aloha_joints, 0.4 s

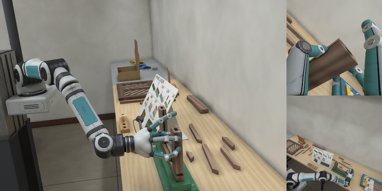R joints 52 76 53 -70 -64 140, 737 -515 191, 99 11 -4, 11 -99 -6, 57, tips 0 -37 145, 89 -29 145, 19 30 145, -17 32 146, -100 -35 139. Torso joints 738. Base. Camera 652 -1504 644, -2 96 -27, 100 -1 -8
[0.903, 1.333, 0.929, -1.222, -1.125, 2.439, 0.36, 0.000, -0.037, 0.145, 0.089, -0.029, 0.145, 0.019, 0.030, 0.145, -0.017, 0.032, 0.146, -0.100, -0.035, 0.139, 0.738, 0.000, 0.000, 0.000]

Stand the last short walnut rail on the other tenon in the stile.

[0.903, 1.359, 0.907, -1.221, -1.126, 2.435, 0.26, 0.001, 0.003, 0.120, 0.090, -0.029, 0.145, 0.015, -0.006, 0.128, -0.022, -0.006, 0.130, -0.100, -0.033, 0.140, 0.738, 0.000, 0.000, 0.000]
